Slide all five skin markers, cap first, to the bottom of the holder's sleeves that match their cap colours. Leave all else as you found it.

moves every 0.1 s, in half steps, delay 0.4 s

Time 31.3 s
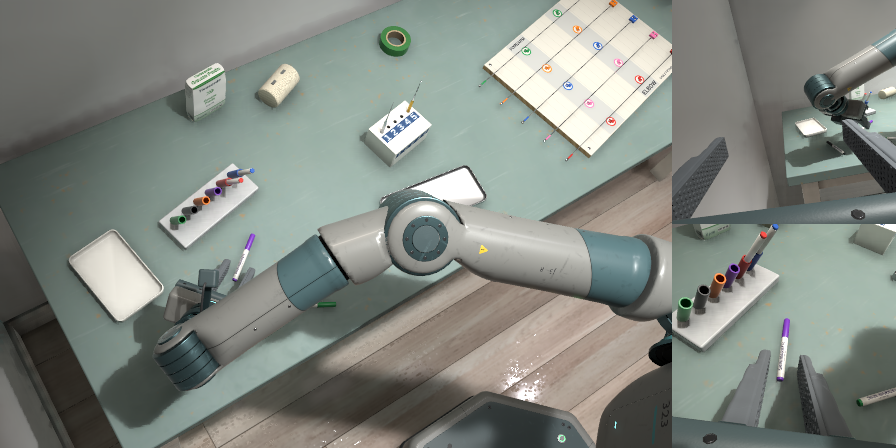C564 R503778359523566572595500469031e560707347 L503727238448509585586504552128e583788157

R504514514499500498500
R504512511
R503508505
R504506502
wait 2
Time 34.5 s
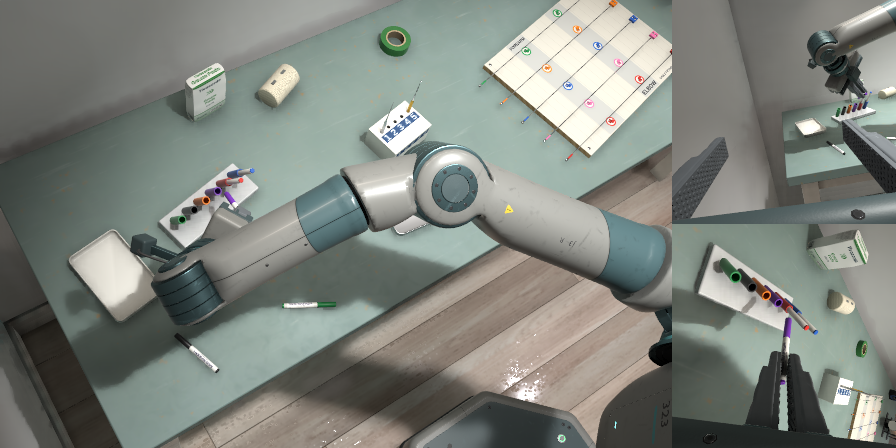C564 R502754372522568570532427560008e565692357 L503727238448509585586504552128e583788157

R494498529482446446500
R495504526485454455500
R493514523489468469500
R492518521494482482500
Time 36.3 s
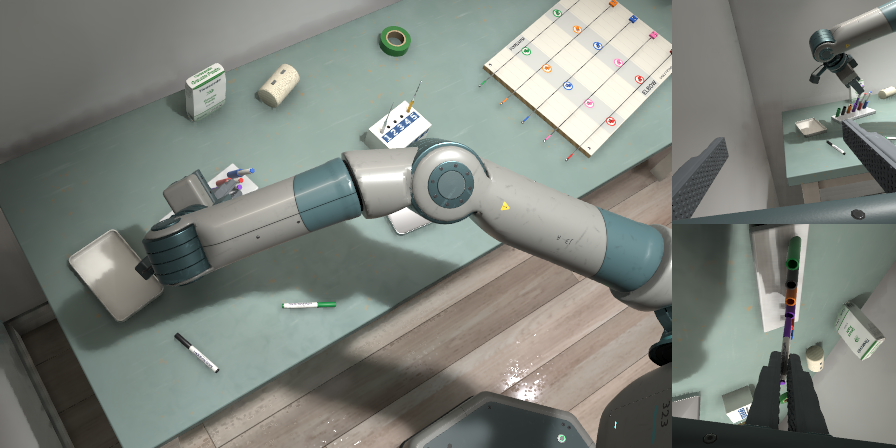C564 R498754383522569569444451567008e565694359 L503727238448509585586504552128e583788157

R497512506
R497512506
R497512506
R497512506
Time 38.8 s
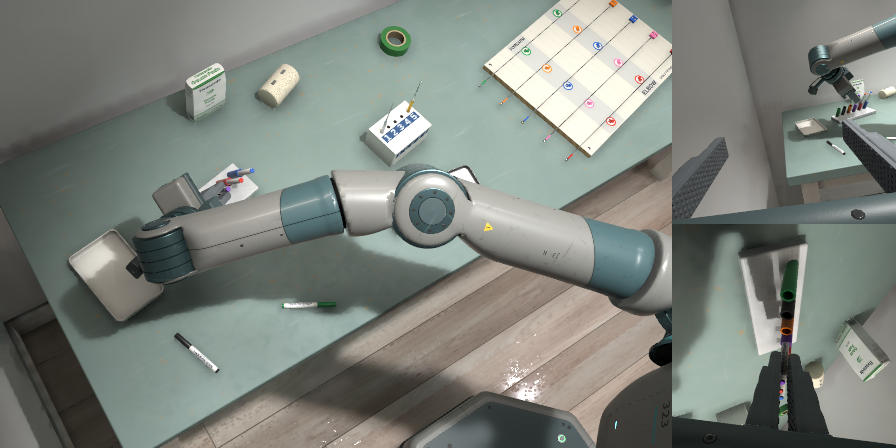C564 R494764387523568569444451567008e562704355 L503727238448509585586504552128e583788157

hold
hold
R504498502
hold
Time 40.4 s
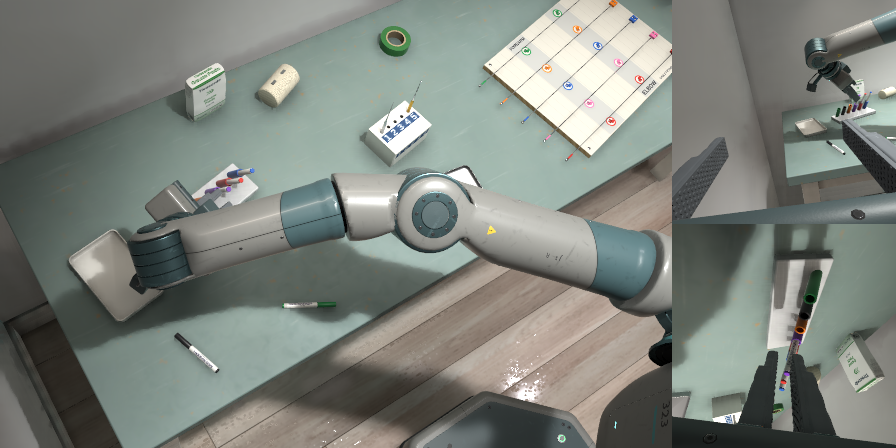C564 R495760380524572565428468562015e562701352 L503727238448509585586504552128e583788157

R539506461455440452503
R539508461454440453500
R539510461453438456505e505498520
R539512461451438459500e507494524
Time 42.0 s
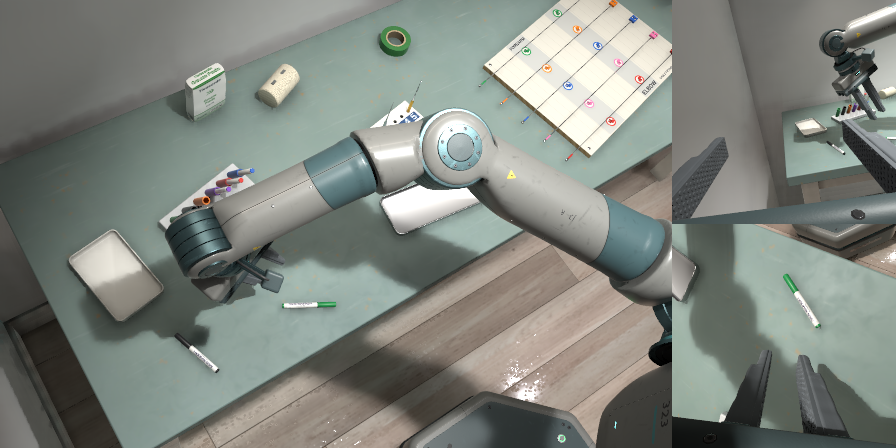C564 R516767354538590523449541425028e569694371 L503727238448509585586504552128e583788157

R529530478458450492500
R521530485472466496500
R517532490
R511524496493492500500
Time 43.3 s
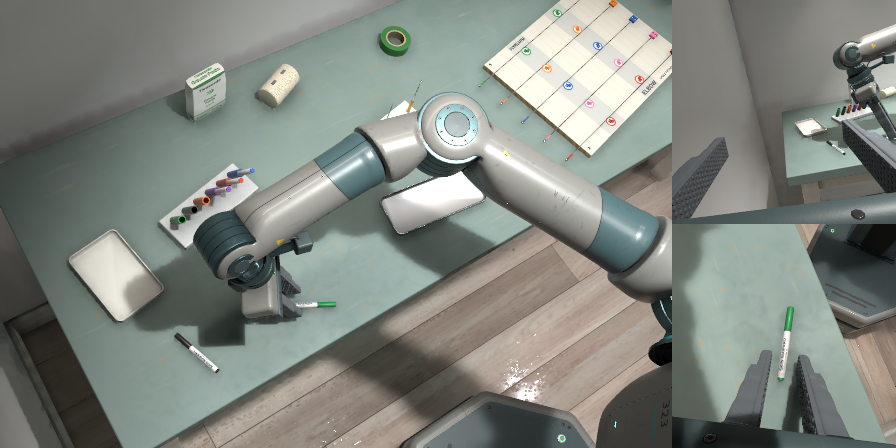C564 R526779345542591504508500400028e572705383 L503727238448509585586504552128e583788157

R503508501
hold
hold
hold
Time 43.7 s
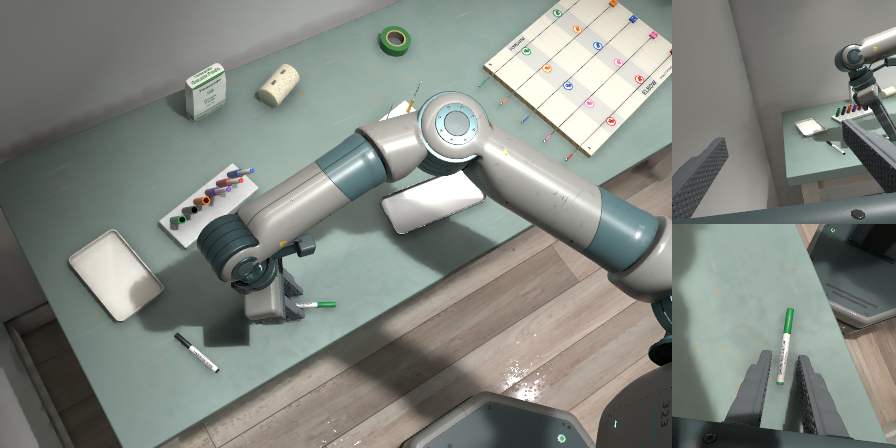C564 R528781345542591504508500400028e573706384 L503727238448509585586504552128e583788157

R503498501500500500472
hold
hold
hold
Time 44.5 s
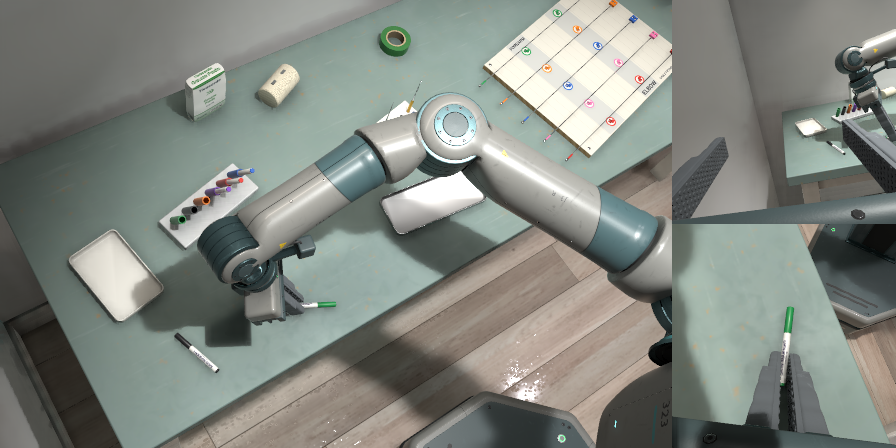C564 R528782345542591504508500400008e573707384 L503727238448509585586504552128e583788157

R489444509506534506500
R486444511512558509500
R480448514515578510500
R479454515517588509500
R477458516516592507500e518470519
R477462516515594505500e521468520
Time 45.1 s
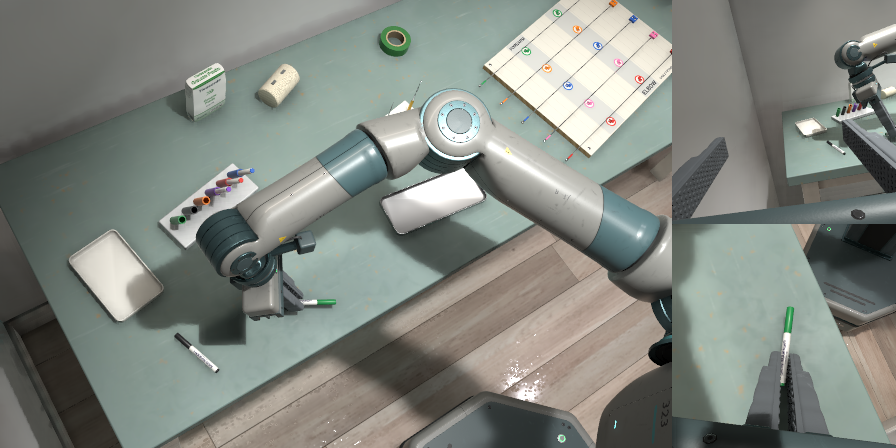C564 R527778346541591502503501400008e573704384 L503727238448509585586504552128e583788157

R477464516512594505500
R476468514511594503500
R474470515509596499500
R474472515508596498500
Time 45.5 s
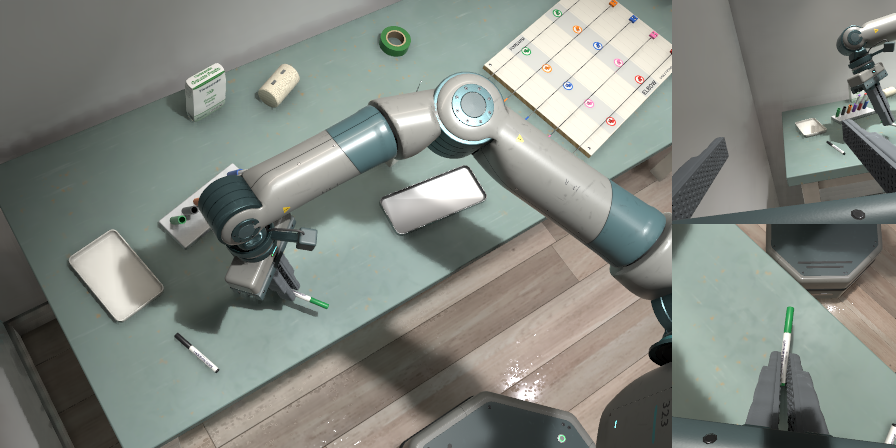C564 R523770348536593493459509409008e576699388 L503727238448509585586504552128e583788157

R474472515504596495500
R475474517503594494500
R475476517501594490500e516486516
R475478517500594488500
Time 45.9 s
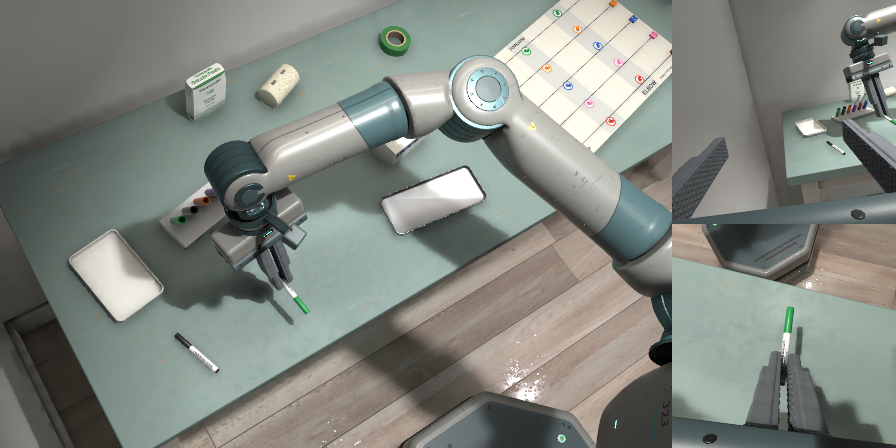C564 R519765350528595483420513442008e580694392 L503727238448509585586504552128e583788157

R473478518498594485500
R472476516497594483500
R472478516494594482500
R474480515493594481500
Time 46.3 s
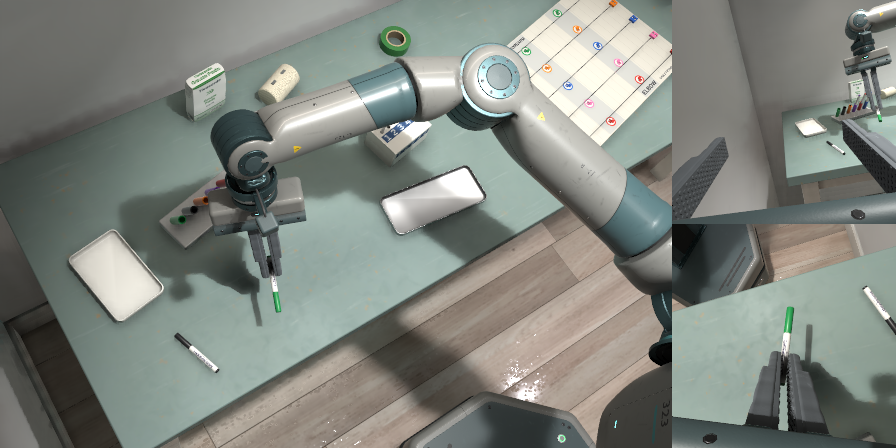C564 R515761352520594473402517489008e583692395 L503727238448509585586504552128e583788157

R475482517490592478500e510494513
R473482518489592477500
R472480516486590473500
R472482516485590471500
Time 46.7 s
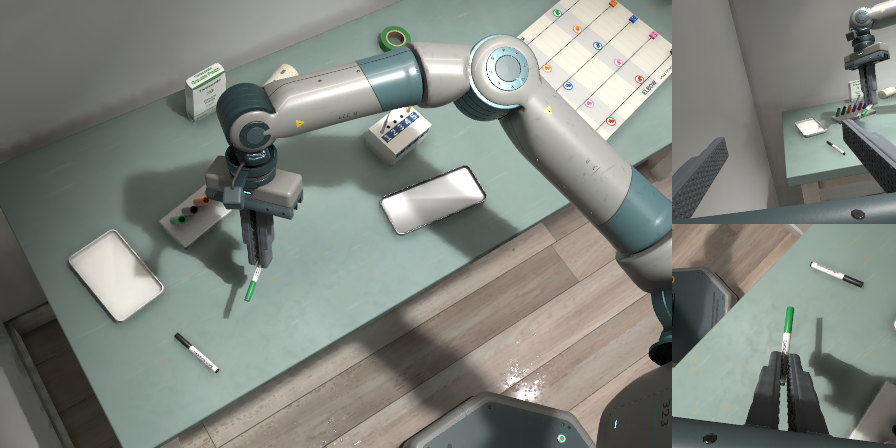C564 R510758355511593464411526538008e586690398 L503727238448509585586504552128e583788157

R472484516483588471500
R475486517479588468500
R473486518478586467500
R473486518477586465500
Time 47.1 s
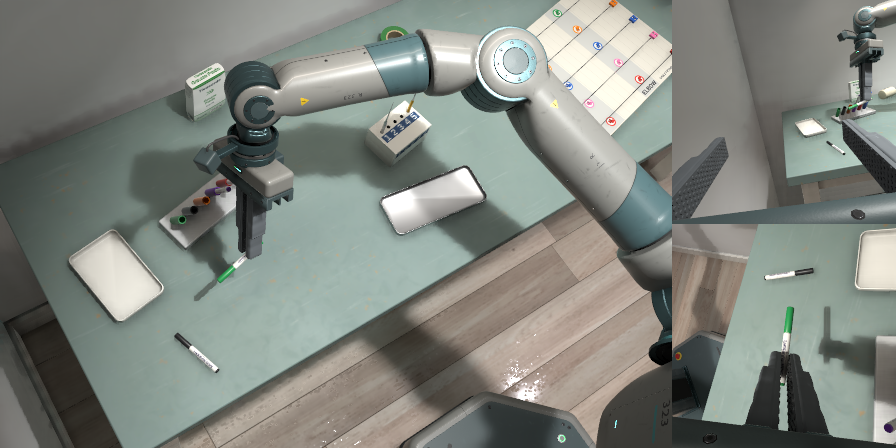C564 R506756357503589455444538573008e588689400 L503727239448509585586504552128e583788157

R473488518475584461500e502504503
R472488516472582461500
R472488516469580460500
R472490519468578458500
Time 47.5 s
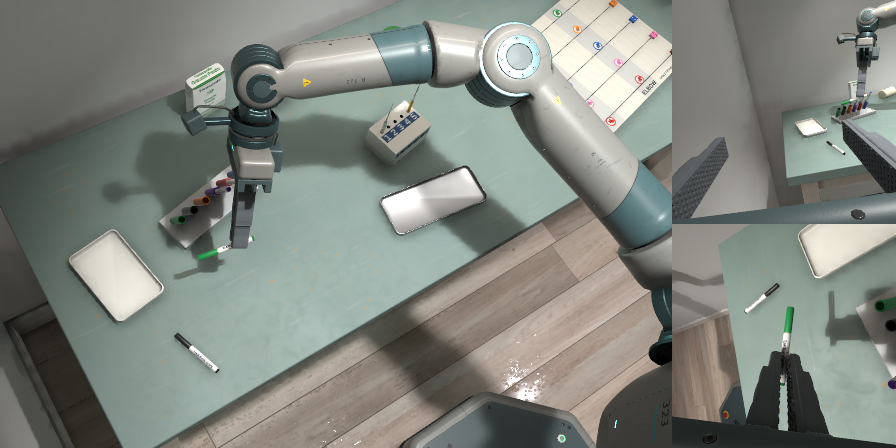C564 R502753360494585447491552585008e590689403 L503727239448509585586504552128e583788157

R473492518467578457500
R472494519466576455500
R471498517464574454500
R472500519461572453500e495532508
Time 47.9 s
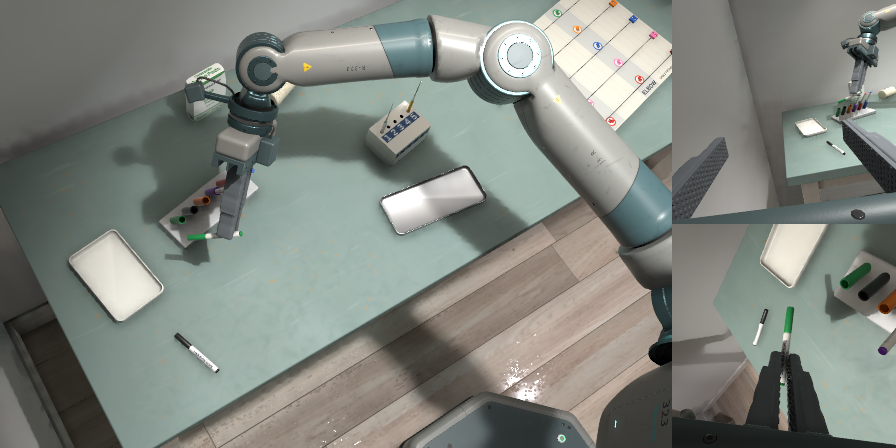C564 R497752363486579440539560570008e592689404 L503727239448509585586504552128e583788157

R473504518464562459500e494534506
R478504518470552464500e494534506
R480512517479534475500e485532495
R481516516487520487500e480530489
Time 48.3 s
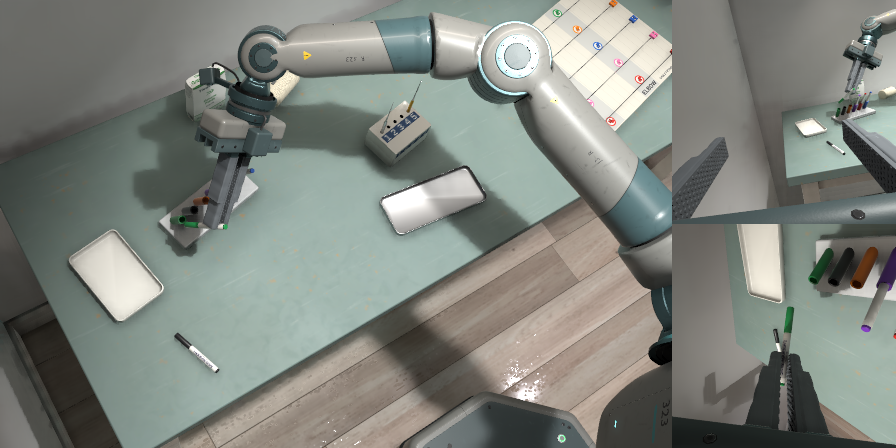C564 R492751365477572434575556535008e592692405 L503727239448509585586504552128e583788157

R487514510e478526487
R494510506498504497500
hold
R502498499
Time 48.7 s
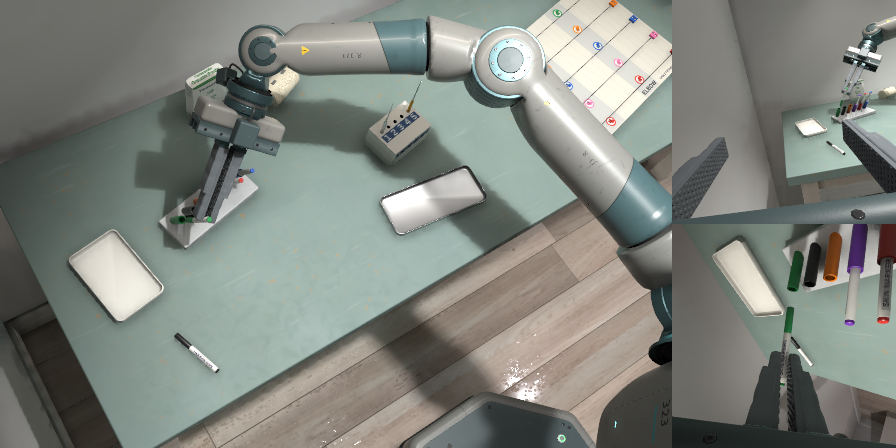C564 R488752368471565430591542500008e592696407 L503727239448509585586504552128e583788157

hold
R502498499
hold
R500500500
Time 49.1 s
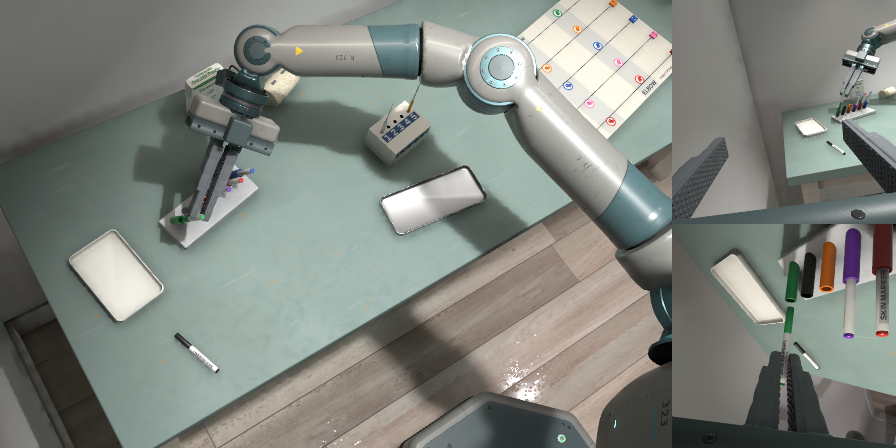C564 R486754370470564429592539496008e590699406 L503727239448509585586504552128e583788157

R498502501
R497506502
R498508504
R498510504
R499512505
R497512506
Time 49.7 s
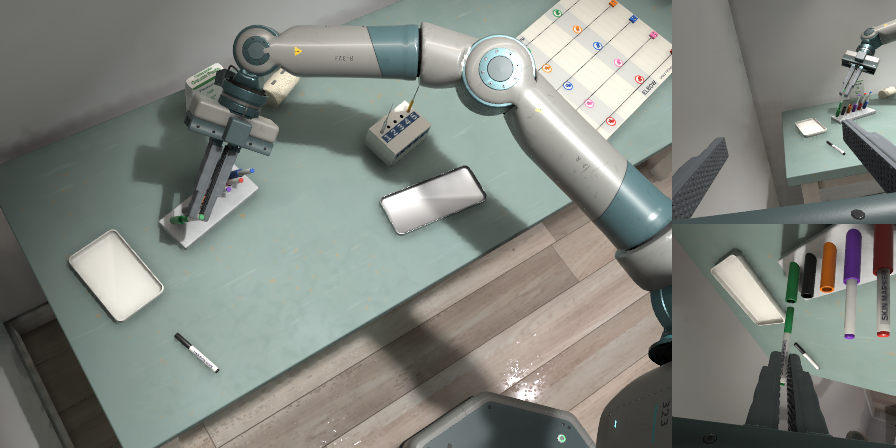C564 R486755370470564429592538496008e590699405 L503727239448509585586504552128e583788157

R497512506
R496514505
R496512505
R496512505
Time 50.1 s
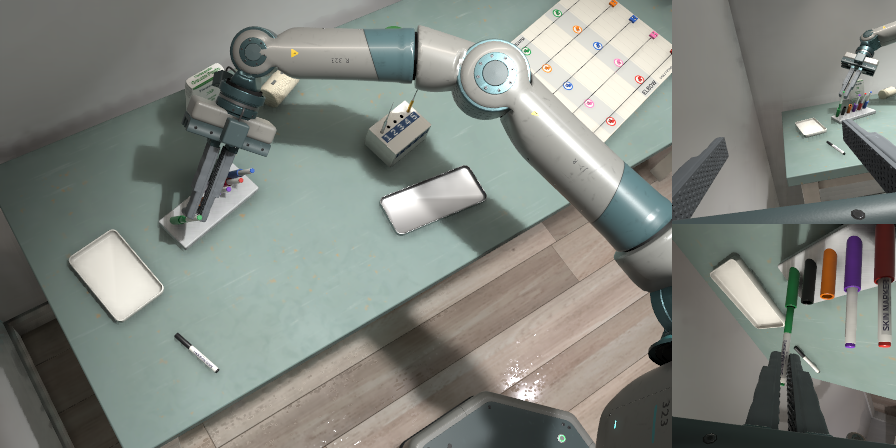C564 R485756370470564429592538496008e589701404 L503727239448509585586504552128e583788157

R498510504
R498512504
R498512504
R497512506
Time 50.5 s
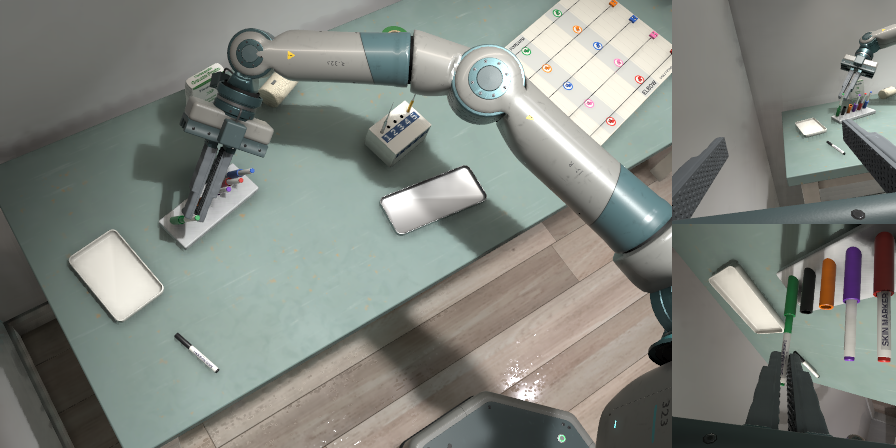C564 R484759371470564429592538496008e587703403 L503727239448509585586504552128e583788157

R496512505
R496510505
R498510504
R499510505
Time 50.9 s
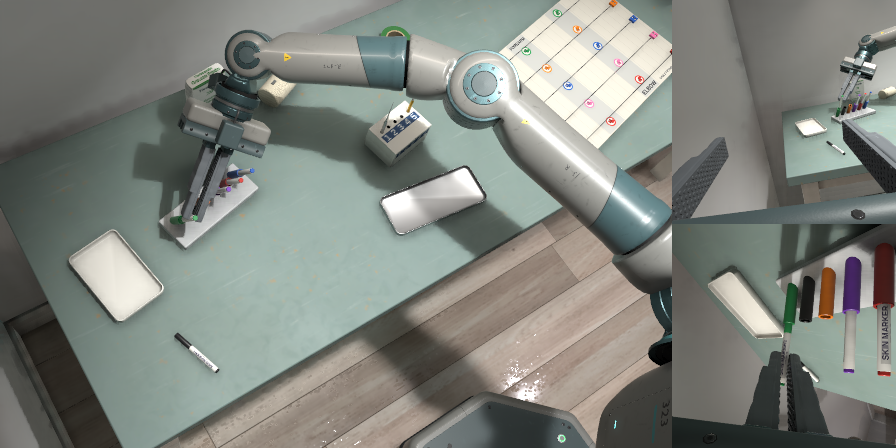C564 R483761372470564429592538496008e586705402 L503727239448509585586504552128e583788157

R499512505
R498512504
hold
hold
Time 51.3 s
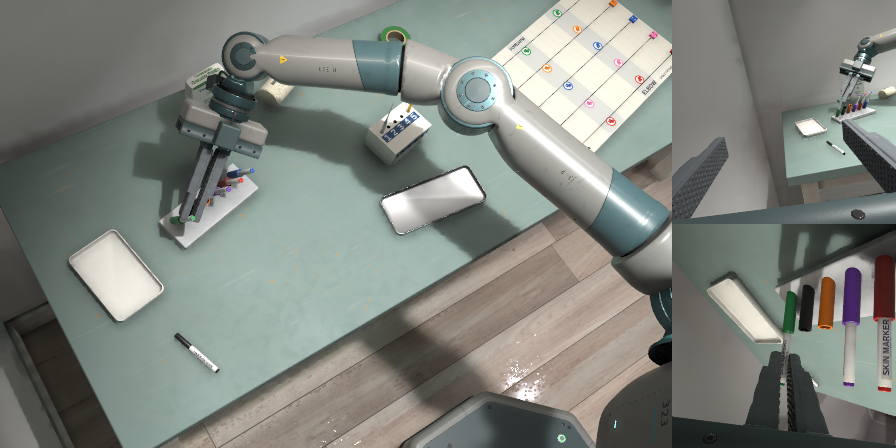C564 R482763373470564429592538496008e585707401 L503727239448509585586504552128e583788157

hold
hold
R501502502500500500510
R501502502500500500507
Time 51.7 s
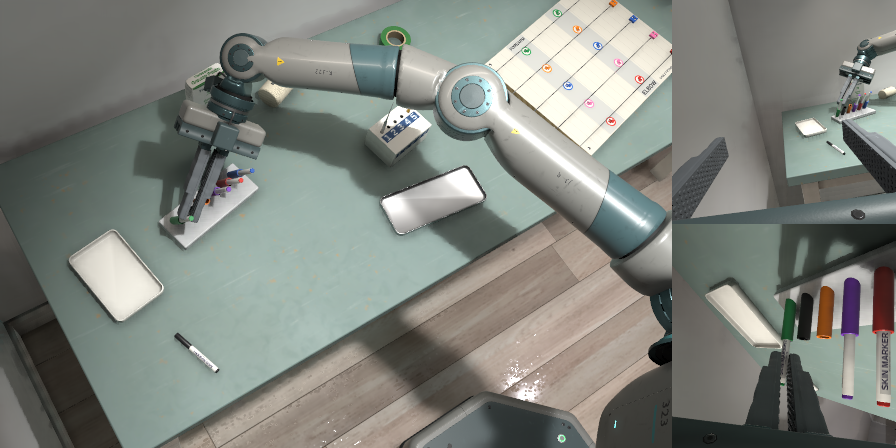C564 R481765374470564429592538496008e583709400 L503727239448509585586504552128e583788157

hold
hold
hold
R504496500
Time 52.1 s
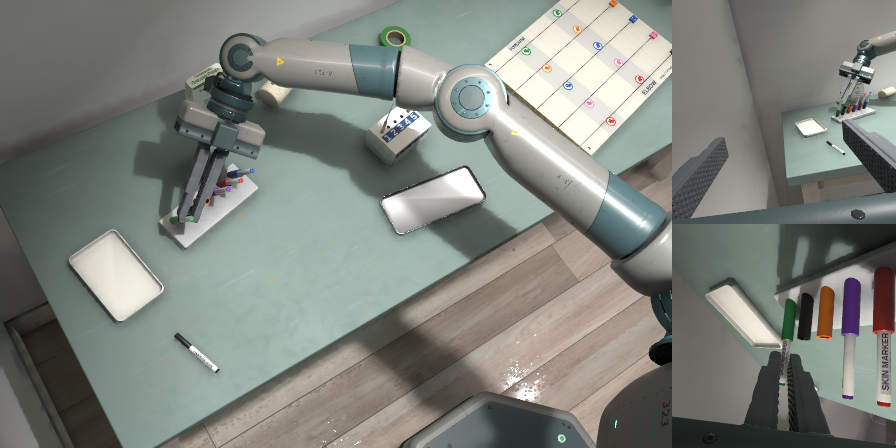C564 R481765374470564429592538496018e583709400 L503727239448509585586504552128e583788157

hold
hold
hold
hold
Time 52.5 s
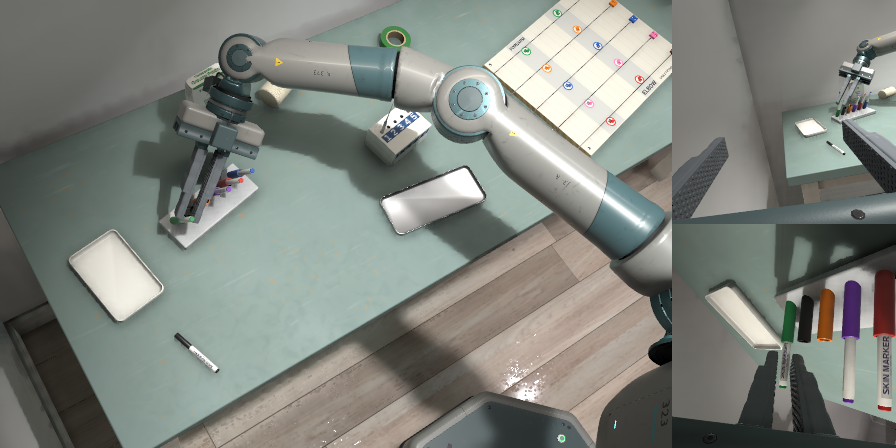C564 R481765374470564429592538496015e583710399 L503727239448509585586504552128e583788157

R503496498
R504496495
hold
R503498498
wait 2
R504496500
R507490508
R512480516503500501500
R519466521511498507500
R525456515520498514500
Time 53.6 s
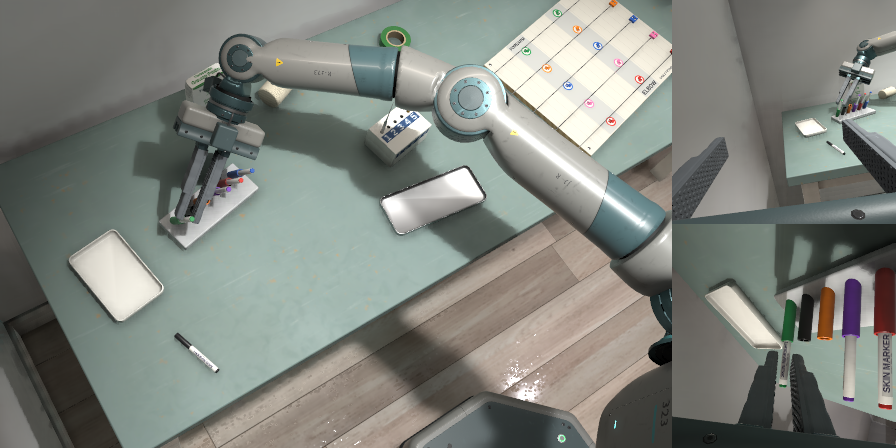C564 R481765374470564429592538496015e583709400 L503727239448509585586504552128e583788157

R528454497533498520500
R529460474543496526500e569406545
R527470452551494528500e562406531
R525476436557492529500e549408513
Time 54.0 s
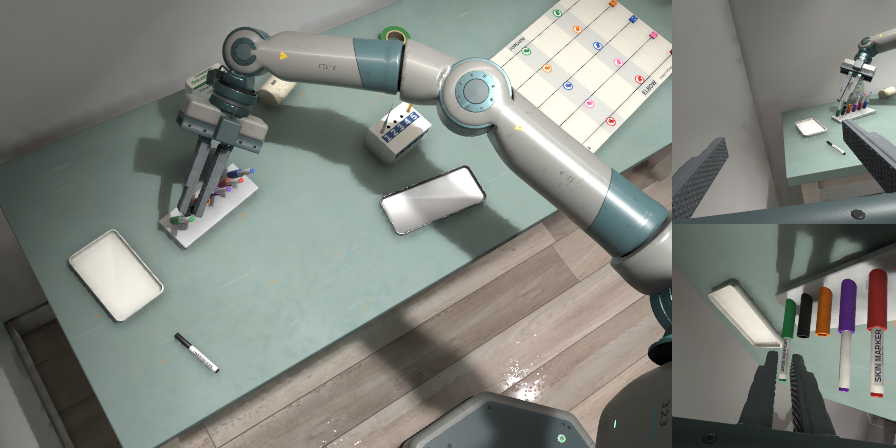C564 R483762376469566431592540497015e585707401 L503727239448509585586504552128e583788157

R523484424559490530500e533410492
R522488415561490529503e513410471
R521496409562488526500e495408447
R521500406563488523504e478406423
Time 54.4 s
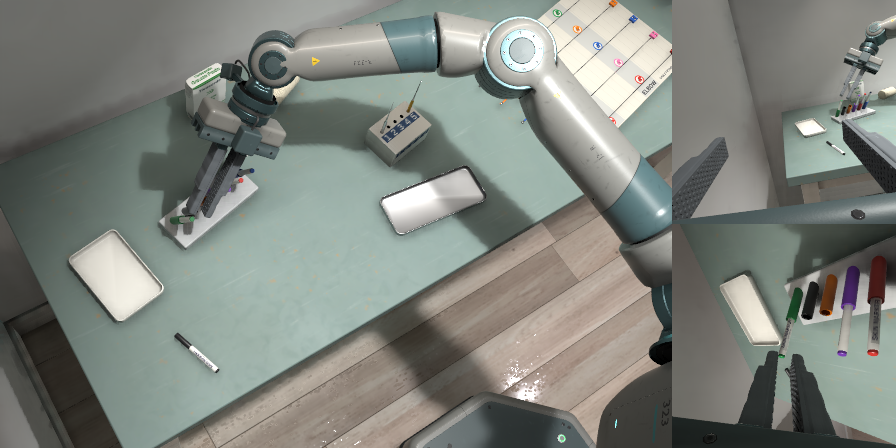C564 R486757372462575447586550510015e595693409 L503727239448509585586504552128e583788157

R520506404564486518500e463410401
R519512403565486515505e449424386
R518518404567488512500e436448380
R516524405566488510503e428474378
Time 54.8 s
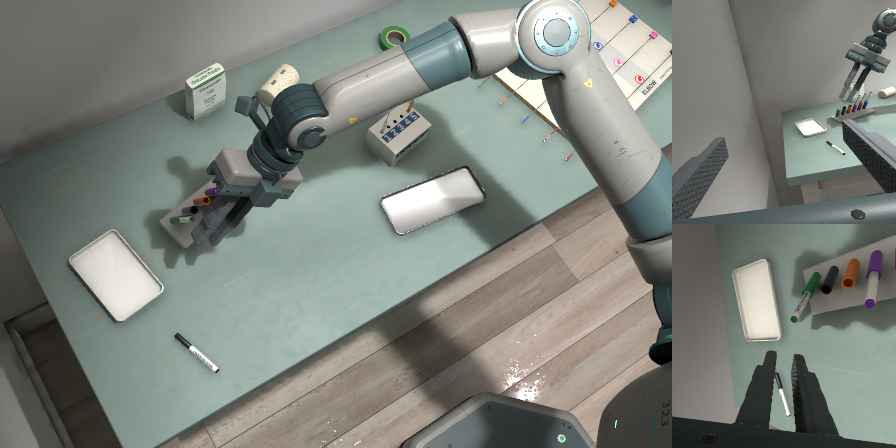C564 R489756359452583471577555532022e599678406 L503727239448509585586504552128e583788157

R514530406567488507500e418506381
R512536407568488504500e409536382
R510546406568490502500e403564378
R509554409566490498500e405568359
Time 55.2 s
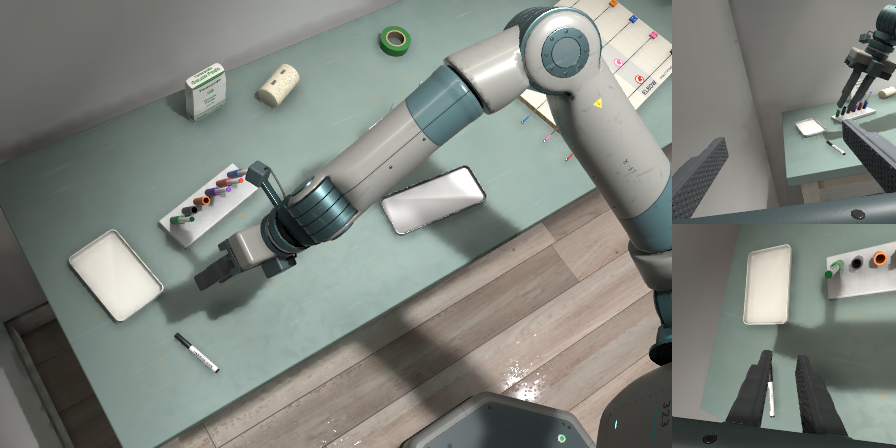C564 R492759344447585497570545556030e593665390 L503727238448509585586504552128e583788157

R509560420559492498500
R507562438549494497500e434564372
R506558459533496497500e450570418
R501552478e465566460
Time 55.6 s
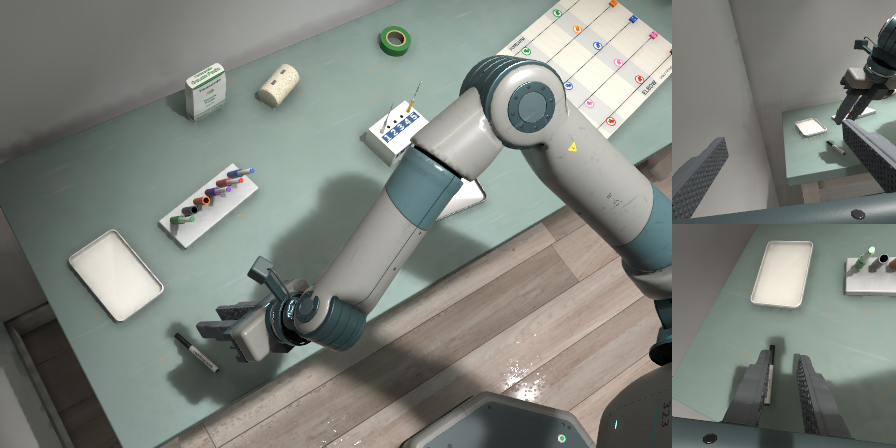C564 R494765330445580525565522573030e580667372 L503727238448509585586504552128e583788157

R499536491e479548484
hold
hold
hold
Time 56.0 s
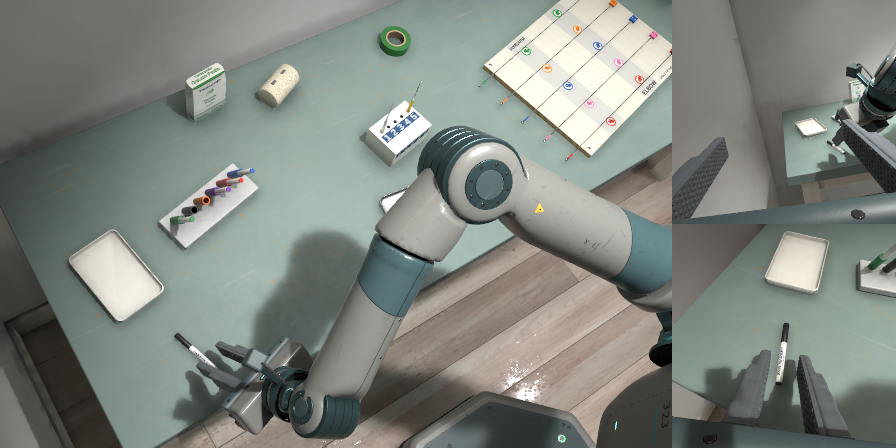C564 R494775320446573542563501578030e569677352 L503727238448509585586504552128e583788157

hold
hold
hold
hold
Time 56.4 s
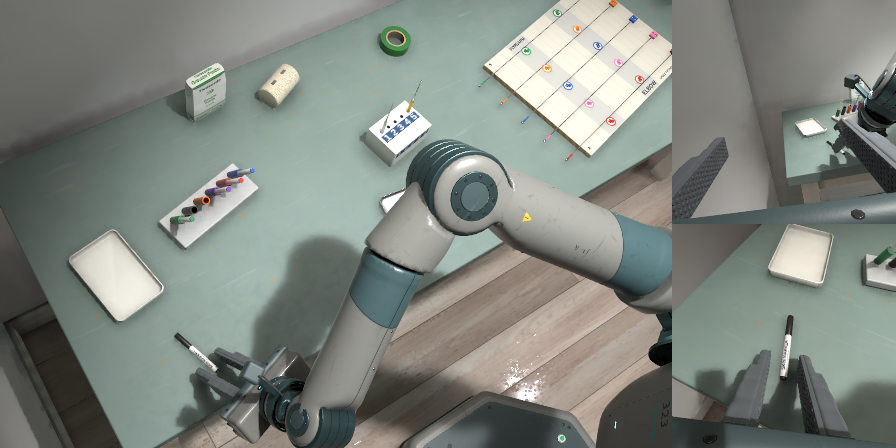C564 R494778319446572544563500578030e566682351 L503727238448509585586504552128e583788157

hold
R502498503
hold
hold
R502498503
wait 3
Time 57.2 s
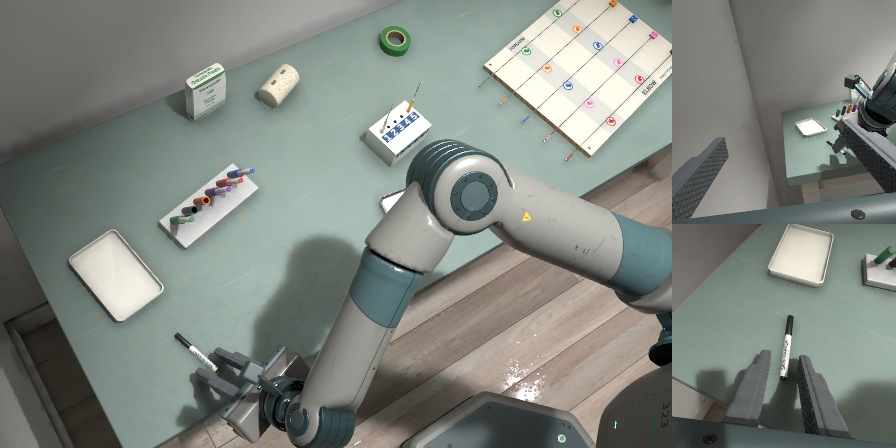C564 R494778319446572543563500578030e566683351 L503727238448509585586504552128e583788157

R498504508500502500500
R495510512
R494514513
R496514509
hold
R501506502
hold
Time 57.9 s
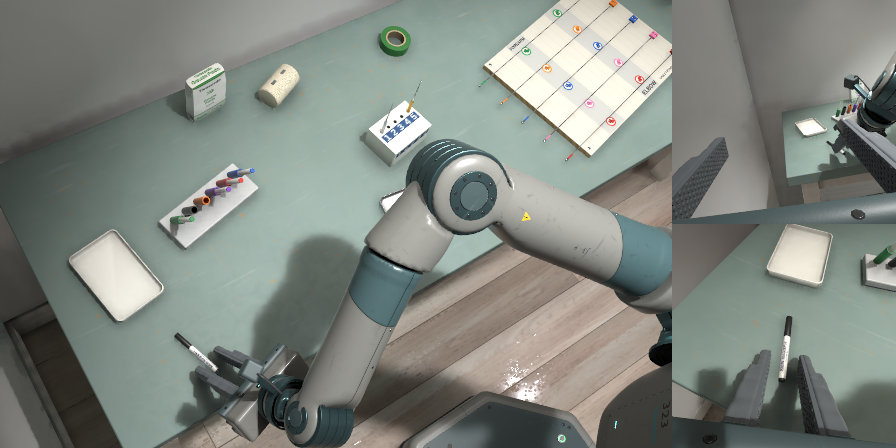C564 R493779320447572544563500578030e566683351 L503727238448509585586504552128e583788157

hold
hold
R503498501500500500470
hold
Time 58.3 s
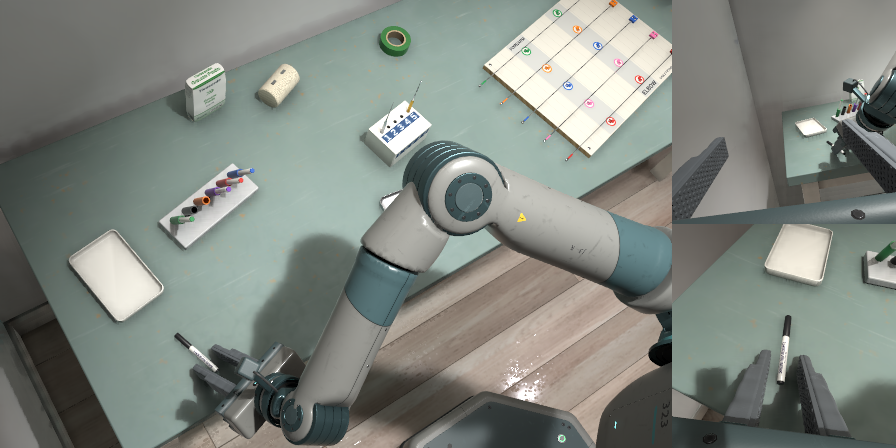C564 R493781321447572544563500577030e566685351 L503727238448509585586504552128e583788157

hold
hold
hold
hold
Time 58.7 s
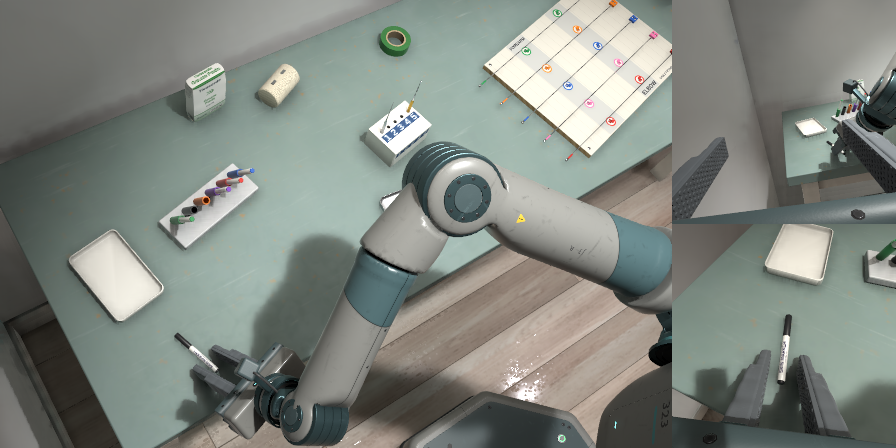C564 R493781321447572544563500577019e566685351 L503727238448509585586504552128e583788157

R503476505
R503450510497502502500
R504416523483508510500
R505394541465514516500e548442593
R508386560448522522500e566444635
R508388572434526525500e581458661
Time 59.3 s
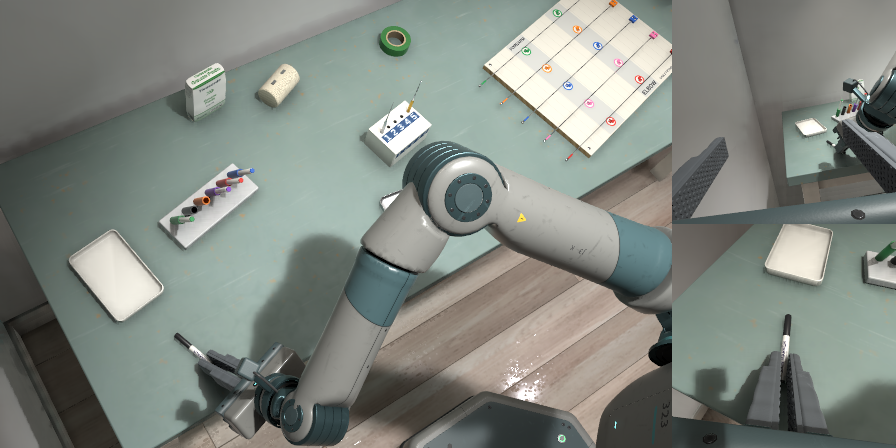C564 R493780321447572544563500577008e566685351 L503727238448509585586504552128e583788157

R510398580426530525500
R510410584421532523500
R510424587419532520500
R507434591419534515500e604542657
